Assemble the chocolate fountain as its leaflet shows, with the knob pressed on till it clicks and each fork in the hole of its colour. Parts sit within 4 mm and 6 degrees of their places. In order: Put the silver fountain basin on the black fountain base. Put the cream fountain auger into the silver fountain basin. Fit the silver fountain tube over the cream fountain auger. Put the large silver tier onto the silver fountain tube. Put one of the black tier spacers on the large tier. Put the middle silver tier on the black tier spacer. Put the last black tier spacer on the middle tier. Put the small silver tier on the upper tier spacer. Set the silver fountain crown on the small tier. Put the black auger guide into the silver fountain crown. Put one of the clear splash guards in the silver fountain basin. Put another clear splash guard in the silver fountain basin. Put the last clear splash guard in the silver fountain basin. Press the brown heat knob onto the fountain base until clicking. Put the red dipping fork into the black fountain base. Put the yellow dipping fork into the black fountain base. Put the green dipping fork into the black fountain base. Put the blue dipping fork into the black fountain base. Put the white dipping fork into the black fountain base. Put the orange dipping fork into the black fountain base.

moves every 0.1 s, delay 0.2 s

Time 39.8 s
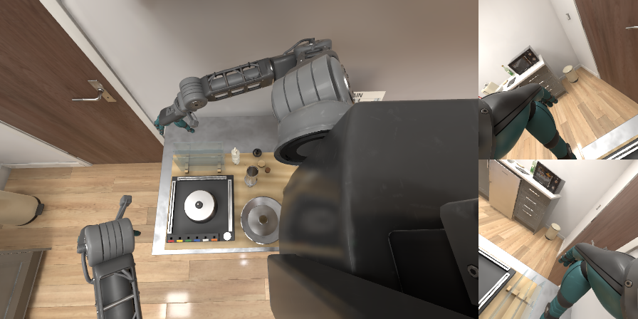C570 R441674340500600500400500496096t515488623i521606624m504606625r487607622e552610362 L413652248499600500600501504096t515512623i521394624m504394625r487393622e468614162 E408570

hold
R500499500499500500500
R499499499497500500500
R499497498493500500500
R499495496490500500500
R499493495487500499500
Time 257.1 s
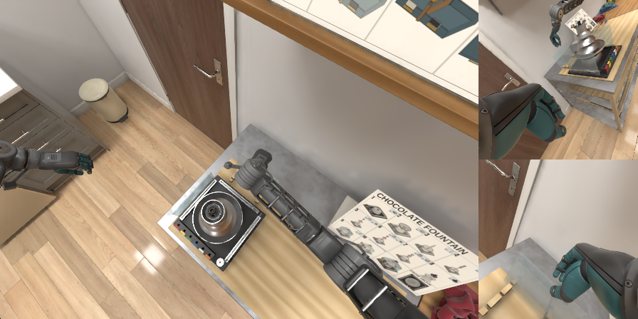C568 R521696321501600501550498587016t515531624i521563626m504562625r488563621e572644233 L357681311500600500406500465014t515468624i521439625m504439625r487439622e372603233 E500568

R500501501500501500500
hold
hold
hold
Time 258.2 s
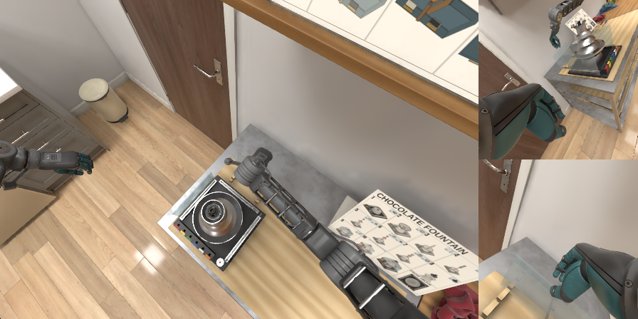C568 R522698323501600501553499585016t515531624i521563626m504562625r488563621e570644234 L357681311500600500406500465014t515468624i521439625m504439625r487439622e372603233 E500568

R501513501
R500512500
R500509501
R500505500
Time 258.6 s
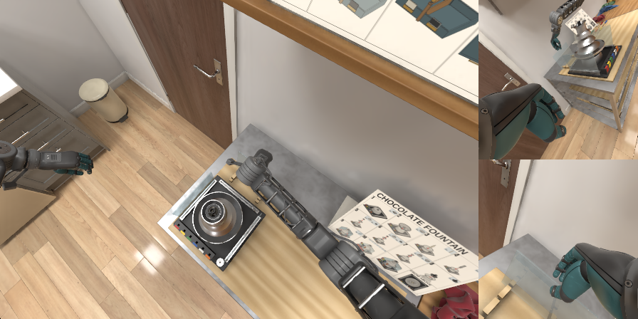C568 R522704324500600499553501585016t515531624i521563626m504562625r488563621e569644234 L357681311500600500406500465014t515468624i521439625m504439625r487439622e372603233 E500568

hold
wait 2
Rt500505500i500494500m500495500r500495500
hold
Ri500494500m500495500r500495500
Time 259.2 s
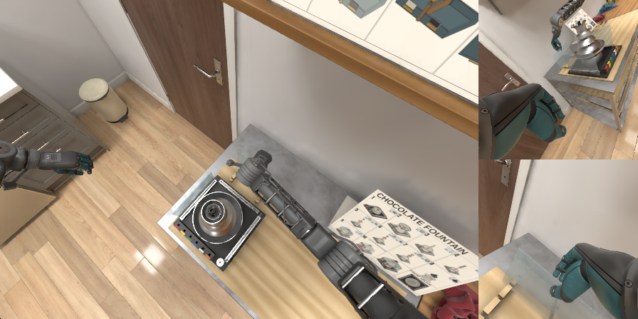C568 R522705324500600499553501585016t515531624i521563626m504562625r488563621e569644234 L357681311500600500406500465014t515468624i521439625m504439625r487439622e372603233 E500568

Rt500504500i500494500m500494500r500495500
Rt500504500i500494500m500495500r500495500
Rt500504500i500494499m500494499r500495500
Rt500501500i499497499m500499500r500492500
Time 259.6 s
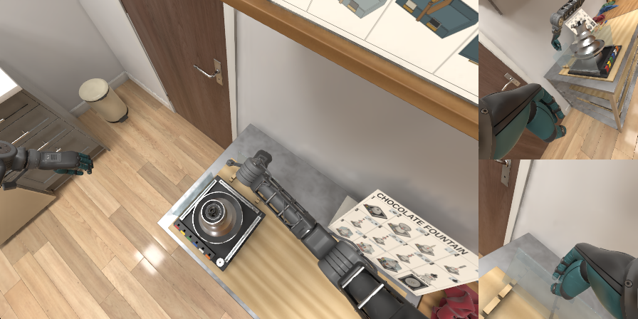C568 R522705324500600499553501585005t515536624i521556626m504557626r488557622e569644234 L357681311500600500406500465014t515468624i521439625m504439625r487439622e372603233 E500568

Rt501507497i499495498m500499499r500494500
Rt501514494i499492496m500498498
Rt502518493i499490496m500496498r501497499
hold
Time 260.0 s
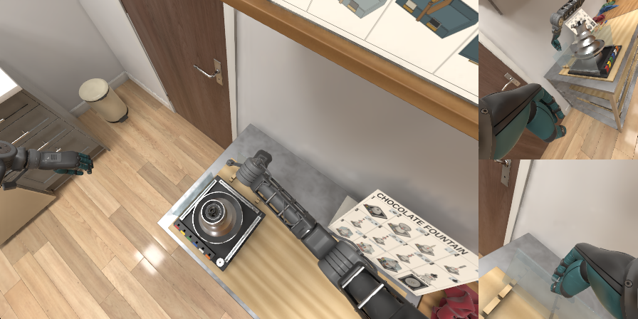C568 R522705324500600499553501585001t515537625i521554626m504553625r487550622e569644234 L357681311500600500406500465014t515468624i521439625m504439625r487439622e372603233 E500568

Rr501496498
Rt501516494
hold
Rm500497498r500497498
R500498500
R501495501
R501490501500499500500
R501485501500498500500
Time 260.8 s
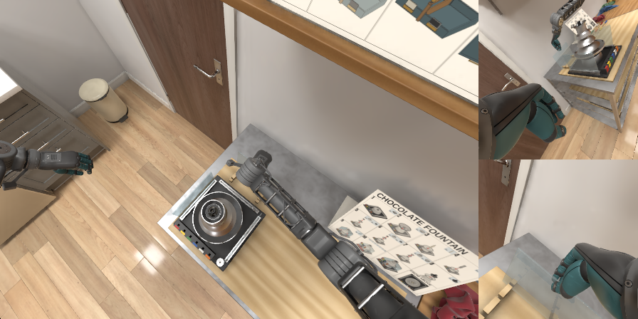C568 R522704324500600499553501585000t515538624i521553626m504552625r487550622e569644234 L357681311500600500406500465014t515468624i521439625m504439625r487439622e372603233 E500568

R501483501500495500500
R500485501500490500500
R500489500501486500500
R499492499501484501500e521497500
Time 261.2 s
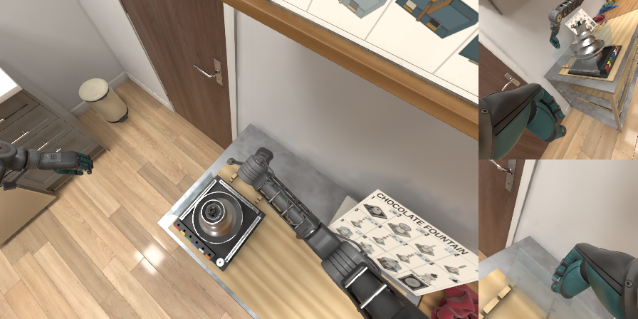C568 R523699324500600499548501588000t515539624i521553626m504552624r487549621e571644234 L357681311500600500406500465014t515468624i521439625m504439625r487439622e372603233 E500568

R499494498501482501500
R499494500501481500500
R499495499501481500500
R499494499501481501500
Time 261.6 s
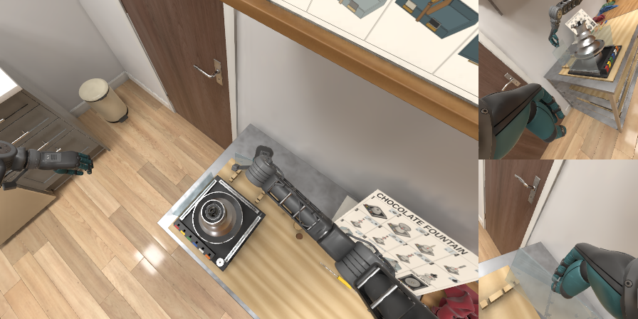C568 R522696324499600501525500597000t515539624i521553626m504552624r487549621e579643234 L357681311500600500406500465014t515468624i521439625m504439625r487439622e372603233 E500568

R499494499500481501500
R499495499500481501500
R498495499501482501500
R499495499501482501500e520489507
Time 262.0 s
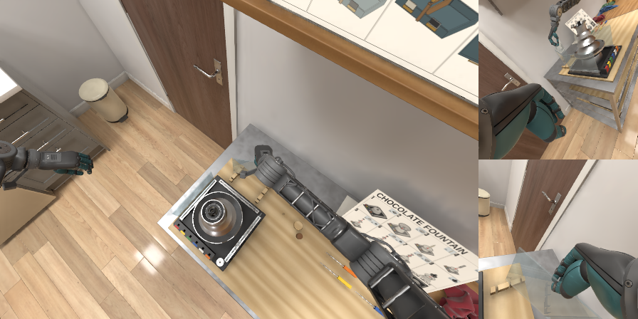C568 R522694323499600501496499600000t515539624i521553626m504552624r487549621e588640234 L357681311500600500406500465014t515468624i521439625m504439625r487439622e372603233 E500568

R499495499500481501500
R499495499500481501500
R498495498500481501500
R498495498500481501500
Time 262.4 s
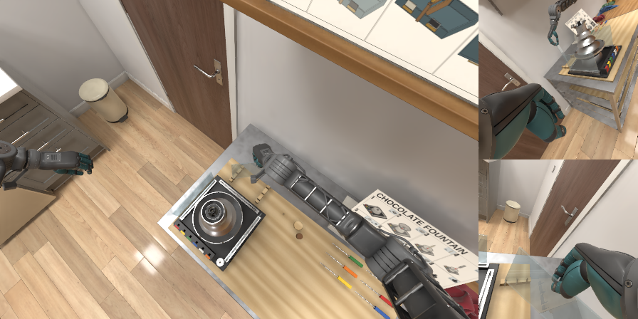C568 R521692322497600501469498595000t515539624i521553626m504552624r487549621e596636237 L357681311500600500406500465014t515468624i521439625m504439625r487439622e372603233 E500568

R499495499500481501500
R499496499500481501500
R499496498500481501500
R498496498500481501500t500516494m500498499r501499500
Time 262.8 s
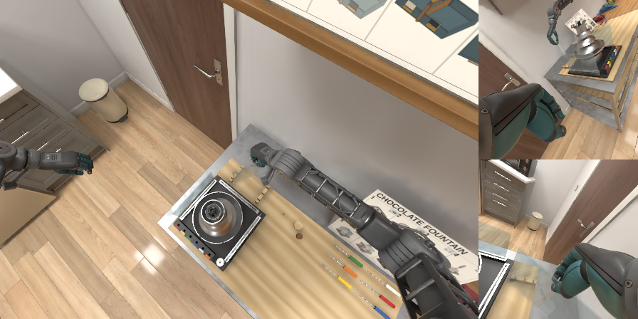C568 R521690322496600500443497582000t515539624i521553626m504552624r487549621e602631241 L357681311500600500406500465014t515468624i521439625m504439625r487439622e372603233 E500568

R499496498499481501500
R498496497499481502500
R498497496499481502500
R497498495500481501500r500497498
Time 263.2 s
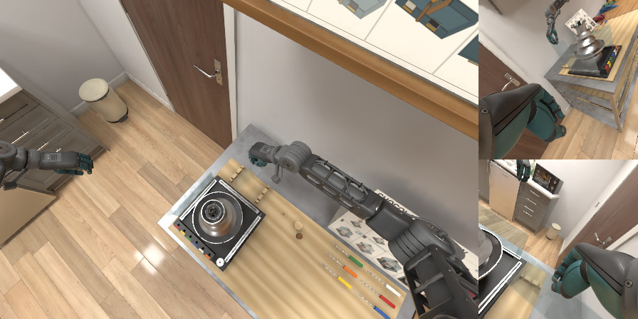C568 R520689321495600499422497563000t515539624i521553626m504552624r488550622e606625246 L357681311500600500406500465014t515468624i521439625m504439625r487439622e372603233 E500568

R495498495500481501500
R494498493499481501500
R494498492499481501500
R493499492499481501500
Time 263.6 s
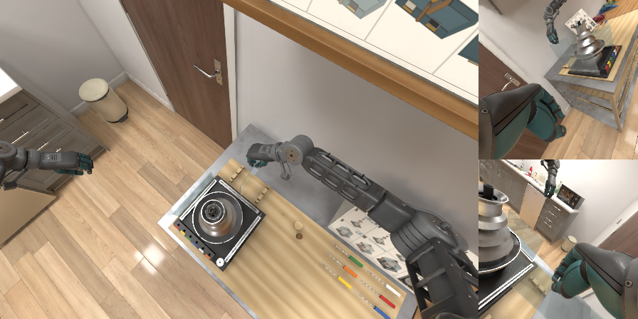C568 R519688319494600497408496539000t515539624i521553626m504552624r487549621e606622251 L357681311500600500406500465014t515468624i521439625m504439625r487439622e372603233 E500568

R492499492499481501500r500499500e491497511
R492499491500481501500
R493498492500481501500
R492499491499481501500t500515494r501497499
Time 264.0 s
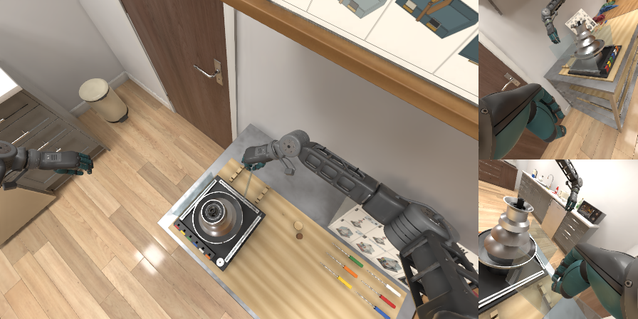C568 R515688315494600494400495508000t515539624i521553626m504552624r487550622e601621256 L357681311500600500406500465014t515468624i521439625m504439625r487439622e372603233 E500568

R492499492499482501500
R492499491499482501500
R492500491499481500500
R491499491499481500500
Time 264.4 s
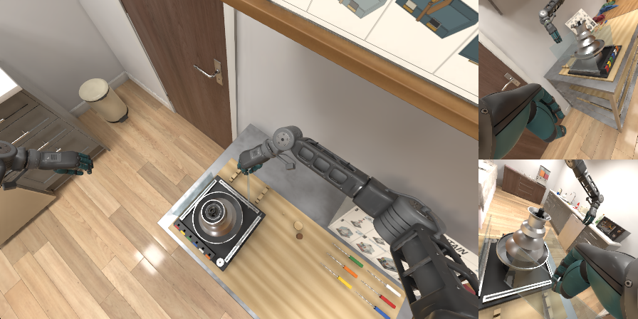C568 R512687310495599491402493480000t515539624i521553626m504552624r488549622e595621260 L357681311500600500406500465014t515468624i521439625m504439625r487439622e372603233 E500568

R491499491499482500500
R492500491499482500500
R492500491499481500500
R491499491499481500500
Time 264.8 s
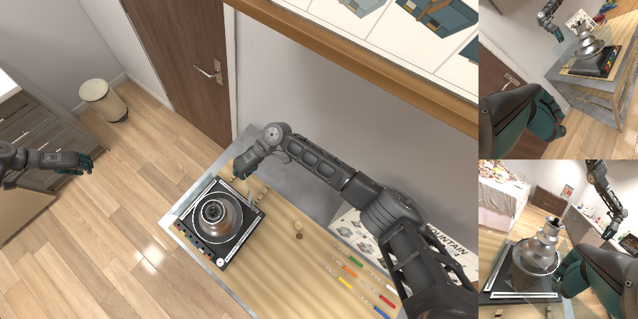C568 R509687307497599488410492457000t515539624i521553626m504552624r488549622e590620263 L357681311500600500406500465014t515468624i521439625m504439625r487439622e372603233 E500568

R491499492499482500500
R491500491499482500500
R491501491499482500500
R491502491499482500500
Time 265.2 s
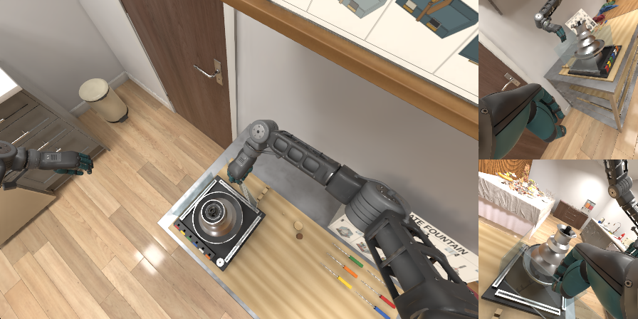C568 R505688303500599487426491434000t515539624i521553626m504552624r488549622e581619267 L357681311500600500406500465014t515468624i521439625m504439625r487439622e372603233 E500568

R493503493499485500500
R495505495500489500500
R497507497500493500500
R498506498
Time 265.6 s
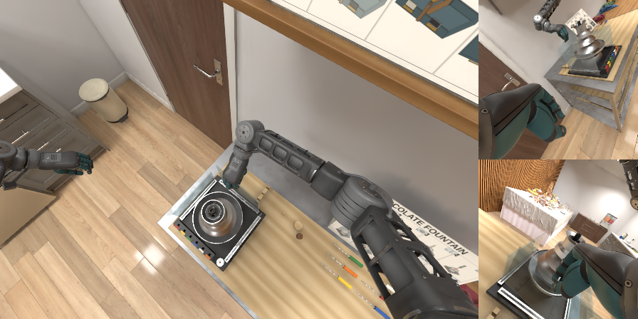C568 R502689299503599486444490418000t515539624i521553626m504552624r488549622e571618270 L357681311500600500406500465014t515468624i521439625m504439625r487439622e372603233 E500568

R499504500
R500502500
hold
hold
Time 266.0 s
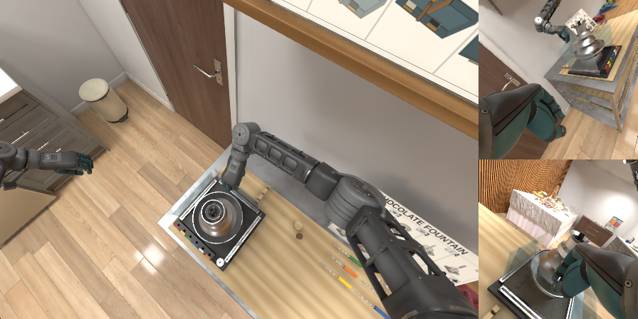C568 R501691299504599486448490415000t515539624i521553626m504552624r488549622e568618270 L357681311500600500406500465014t515468624i521439625m504439625r487439622e372603233 E500568

hold
hold
hold
hold
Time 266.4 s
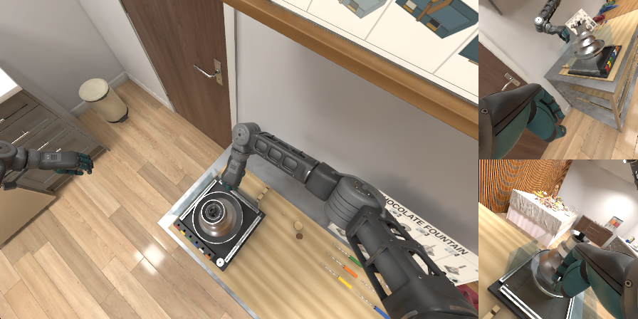C568 R501691299504599486448490415000t515539624i521553626m504552624r488549622e568618270 L357681311500600500406500465014t515468624i521439625m504439625r487439622e372603233 E500568

R501502501e499497502
R501505501500501500500e498498502
R501506501
R501507500500501500500
